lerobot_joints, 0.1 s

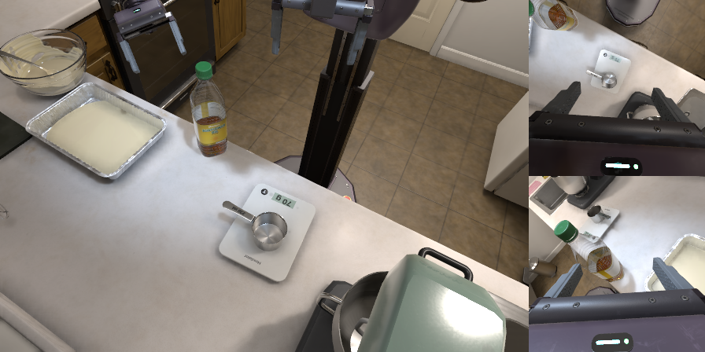R joints 37 112 -62 118 -17 39 83, 416 -341 246, 42 69 -60, 69 -66 -28, 110. L joints 152 12 -124 98 -66 57 10, 442 45 432, 0 0 -100, -35 94 0, 110. Torso joints 884. Camera 898 197 750, -52 -25 -82, -50 87 5
{"right_j1.pos": 37.3, "right_j2.pos": 112.0, "right_j3.pos": -62.2, "right_j4.pos": 118.2, "right_j5.pos": -16.5, "right_j6.pos": 39.2, "right_j7.pos": 82.5, "right_grip.pos": 100, "left_j1.pos": 151.5, "left_j2.pos": 12.0, "left_j3.pos": -123.8, "left_j4.pos": 97.5, "left_j5.pos": -65.8, "left_j6.pos": 56.8, "left_j7.pos": 9.9, "left_grip.pos": 100, "t1.pos": 883.7}

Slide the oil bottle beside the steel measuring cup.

{"right_j1.pos": 37.9, "right_j2.pos": 110.8, "right_j3.pos": -74.0, "right_j4.pos": 117.6, "right_j5.pos": -1.9, "right_j6.pos": 41.0, "right_j7.pos": 76.6, "right_grip.pos": 100, "left_j1.pos": 151.5, "left_j2.pos": 12.0, "left_j3.pos": -123.7, "left_j4.pos": 97.4, "left_j5.pos": -66.1, "left_j6.pos": 56.7, "left_j7.pos": -14.3, "left_grip.pos": 100, "t1.pos": 884.0}
